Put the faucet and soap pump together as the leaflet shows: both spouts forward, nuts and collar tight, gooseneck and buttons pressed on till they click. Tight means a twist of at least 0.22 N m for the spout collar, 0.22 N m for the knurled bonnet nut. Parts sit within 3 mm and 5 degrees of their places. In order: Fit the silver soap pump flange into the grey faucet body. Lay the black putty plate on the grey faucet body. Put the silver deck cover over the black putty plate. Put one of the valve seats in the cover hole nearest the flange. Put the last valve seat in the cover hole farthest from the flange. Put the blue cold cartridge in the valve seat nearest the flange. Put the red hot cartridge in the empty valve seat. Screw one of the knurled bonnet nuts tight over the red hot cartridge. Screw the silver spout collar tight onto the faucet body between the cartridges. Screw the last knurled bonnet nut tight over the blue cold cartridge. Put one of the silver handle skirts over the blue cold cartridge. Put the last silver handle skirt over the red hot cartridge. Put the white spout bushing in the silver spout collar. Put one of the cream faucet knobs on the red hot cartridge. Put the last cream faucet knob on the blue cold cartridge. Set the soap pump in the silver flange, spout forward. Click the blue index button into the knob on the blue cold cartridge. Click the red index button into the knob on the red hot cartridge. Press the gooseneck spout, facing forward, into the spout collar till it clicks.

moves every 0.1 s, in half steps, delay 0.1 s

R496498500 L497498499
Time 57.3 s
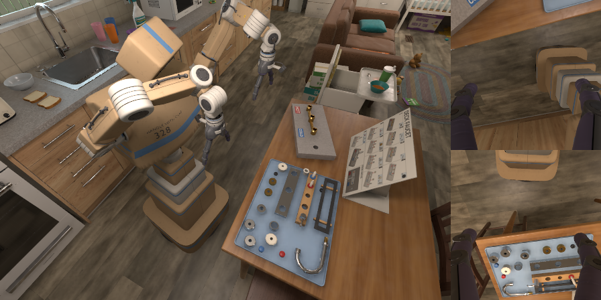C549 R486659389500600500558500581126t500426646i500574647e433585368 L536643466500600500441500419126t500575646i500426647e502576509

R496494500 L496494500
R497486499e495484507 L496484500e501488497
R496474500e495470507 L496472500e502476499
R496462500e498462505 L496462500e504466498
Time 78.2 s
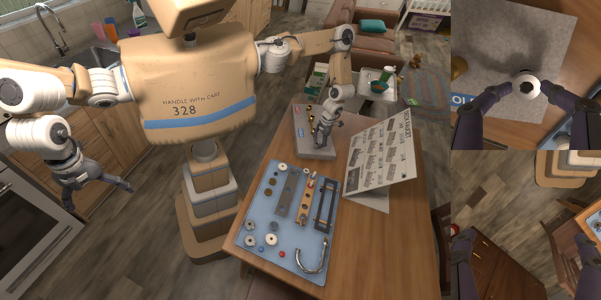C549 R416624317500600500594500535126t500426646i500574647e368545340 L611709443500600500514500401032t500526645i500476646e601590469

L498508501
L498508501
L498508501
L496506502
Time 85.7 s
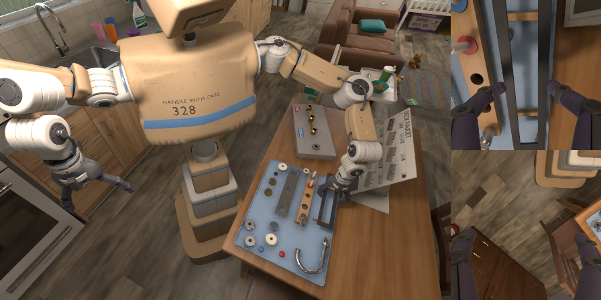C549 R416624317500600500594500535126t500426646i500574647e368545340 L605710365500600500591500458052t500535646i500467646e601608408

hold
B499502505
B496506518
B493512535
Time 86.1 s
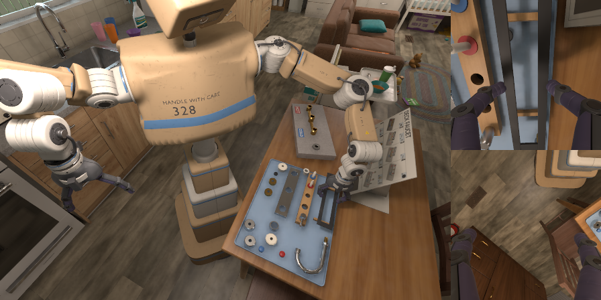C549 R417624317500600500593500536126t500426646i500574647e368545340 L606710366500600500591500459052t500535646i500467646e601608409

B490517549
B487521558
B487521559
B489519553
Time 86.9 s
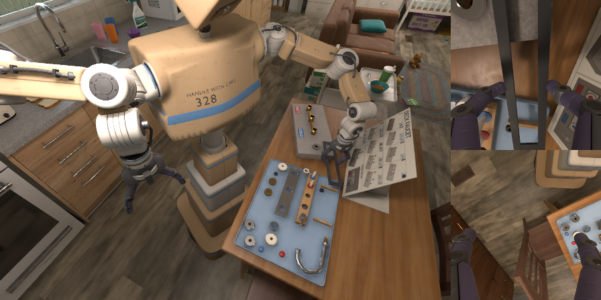C549 R452624320499600500581501559126t500426646i500574647e399545329 L623711416500600500599500483052t500535646i500467646e607608456

hold
hold
hold
hold
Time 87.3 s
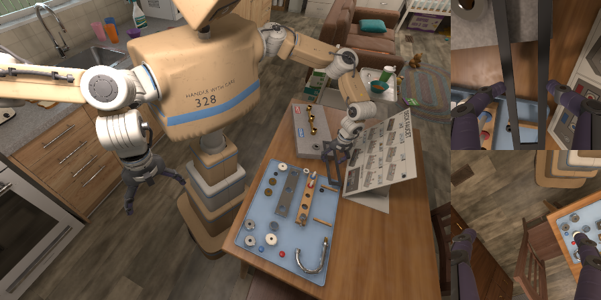C549 R452624319500600500581500559126t500426646i500574647e400545329 L622711415500600500599500483052t500535646i500467646e607608456

hold
L497494504
L497480521
L495466545
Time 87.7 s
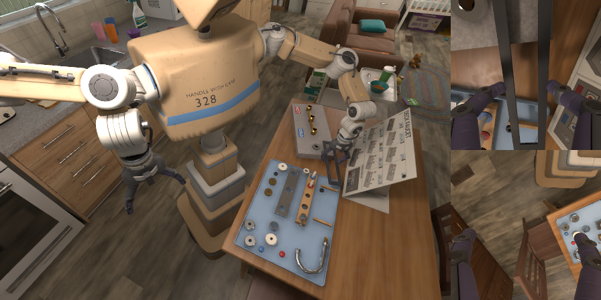C549 R452624320500600500581500559126t500426646i500574647e399545329 L622710416500600500599500483052t500535646i500467646e607608457

L492462571500498500500
L492466593
L491474602500498500500
L490480603501496502500
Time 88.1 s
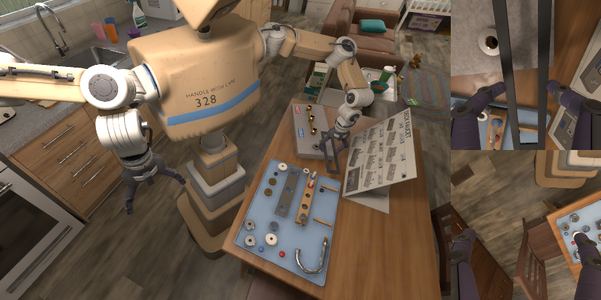C549 R452624320500600500581500559126t500426646i500574647e399545329 L621703430501600500599499484052t500535646i500467646e609602473

L490484603
L491486602
L491488602500498500500
L491488605
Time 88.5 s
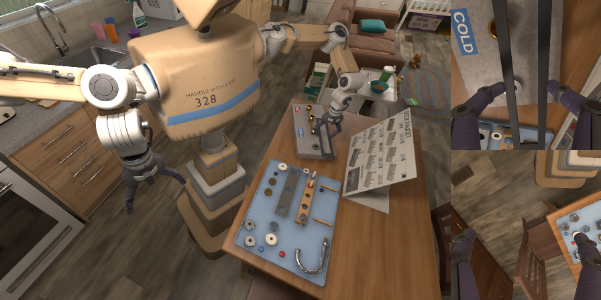C549 R452624320500600500581500559126t500426646i500574647e399545329 L620700452500600500599500486052t500535646i500467646e605596492

L490490603500498500500
L490494603501496502500
L491498605
L490500598500498500500
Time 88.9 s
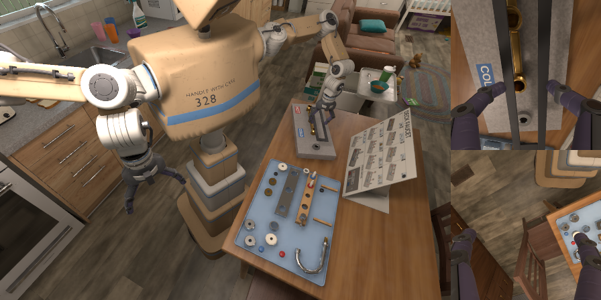C549 R452624320500600500581500559126t500426646i500574647e400545329 L618699475500600500599500488052t500535646i500467646e597590508

L491506582e474484535
L492512557500498500500e486496518
L496508529
L497500508
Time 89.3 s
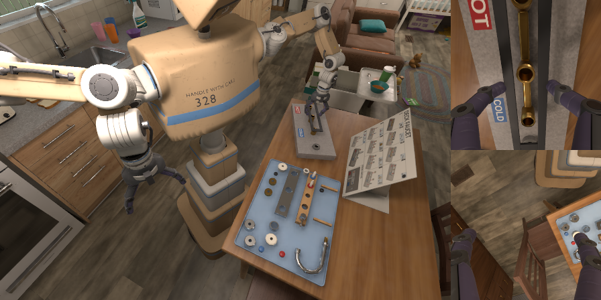C549 R452624320500600500581500559126t500426646i500574647e400545329 L616701493500600500599500490052t500535646i500467646e592586514

hold
L498496501
L498498501499500498500
L498504501
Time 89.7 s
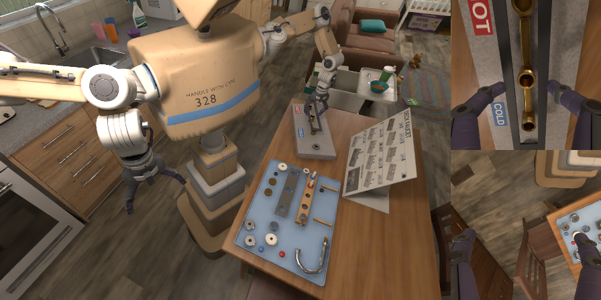C549 R452624320500600500581500559126t500426646i500574647e400545329 L616701494500600500599500490052t500535646i500467646e591586515

L498508501497500499500
L500510500
L500506500
L496502500
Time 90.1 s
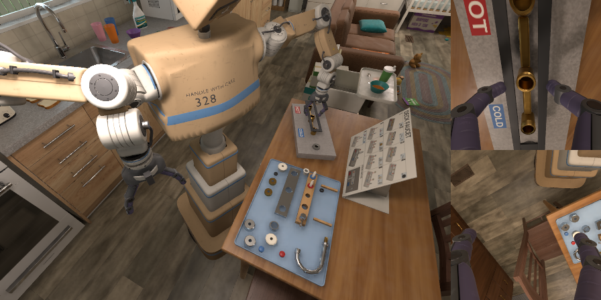C549 R452624320500600500581500559126t500426646i500574647e400545329 L617704494500600499599500490052t500535646i500467646e592587514

L496498500
hold
hold
L500498500
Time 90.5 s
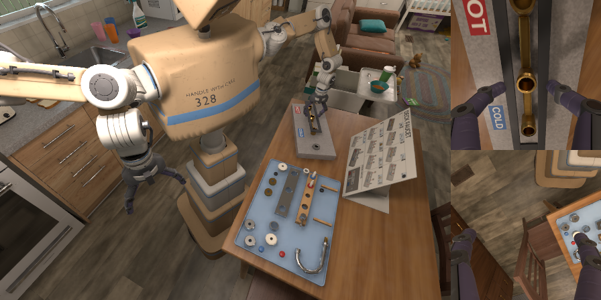C549 R452624320500600500581500559126t500426646i500574647e400545329 L617704494500600499599500490052t500535646i500467646e592587514

L500500500
L498504501
L497506499
L496506500
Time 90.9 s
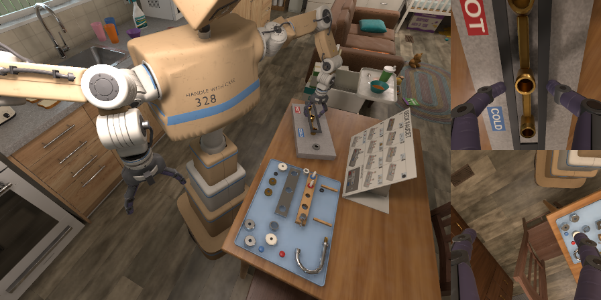C549 R452624320500600500581500559126t500426646i500574647e400545329 L617705494500600499599500490052t500535646i500467646e593588513

L496506502
L498506501
L498506501
L498508501
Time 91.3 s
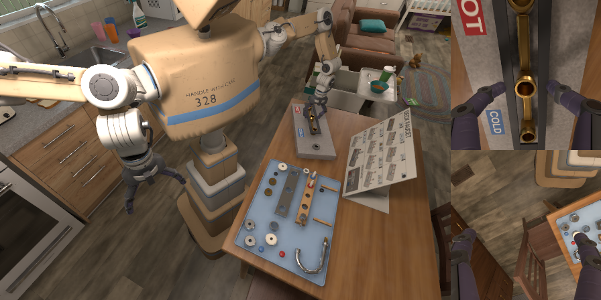C549 R452624320500600500581500559126t500426646i500574647e400545329 L617708494500600499599500490052t500535646i500467646e594589512

L497508499
L496506500
L498506501
L498506501
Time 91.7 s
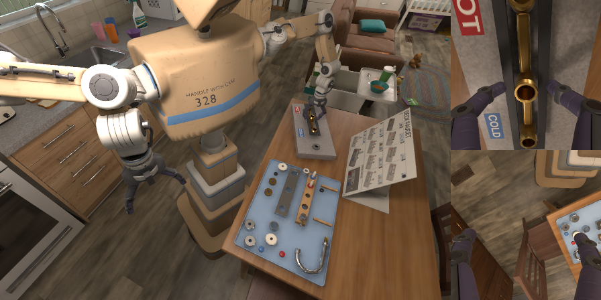C549 R452624320500600500581500559126t500426646i500574647e400545329 L617710494500600499599500490052t500535646i500467646e595590510

L498506501
L498506501
L496506500
L496506500
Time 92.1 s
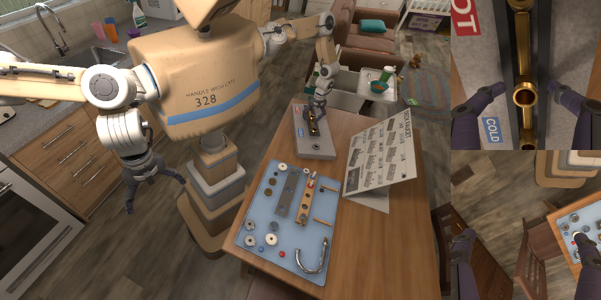C549 R452624320500600500581500559126t500426646i500574647e400545329 L617712494500600499599500490052t500535646i500467646e596591509

L498506501
L500504500
L498496501
hold
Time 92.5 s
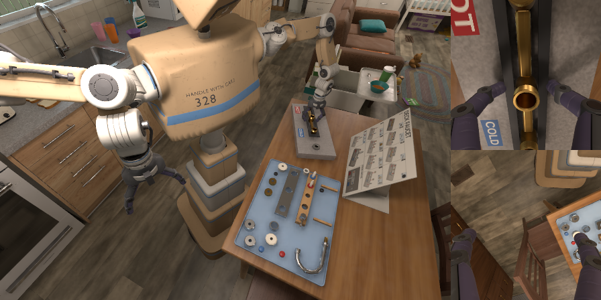C549 R452624320500600500581500559126t500426646i500574647e400545329 L617713494500600499599500490052t500535646i500467646e597592508

hold
hold
hold
hold
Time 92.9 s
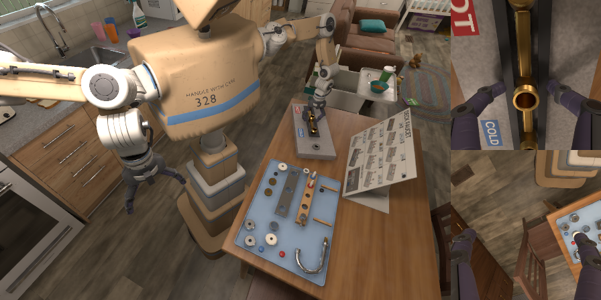C549 R452624320500600500581500559126t500426646i500574647e400545329 L617713494500600499599500490052t500535646i500467646e597592508

Lt500480495i500527492
Lt500491498i500514497
Lt500501500i500500501
Lt500502500i500498500
L498498501t500504500i500496500
Lt500505500i500493500
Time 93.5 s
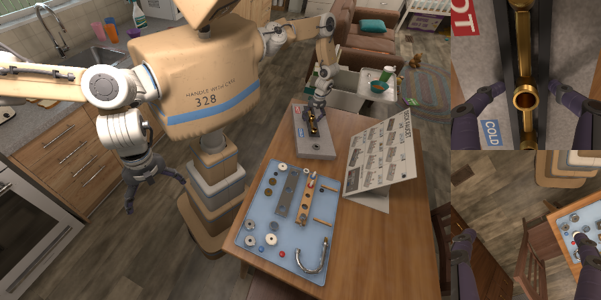C549 R452624320500600500581500559126t500426646i500574647e400545329 L617713494500600499599500490056t500538646i500465647e597592508

Lt500505500i500493500
Lt500502500i500493500
Li500494500
L496480495i500495500
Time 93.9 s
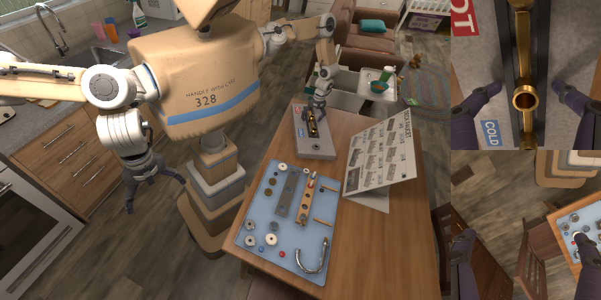C549 R452624320500600500581500559126t500426646i500574647e400545329 L617713494500600499599500490066t500542646i500459646e597592508

L492454488500502500500t500499500i500498500
L478446459500504500500t500497500i500505500
L461452419500506500500t500489499i500518498
L451462390500508500500t500495500i500507500
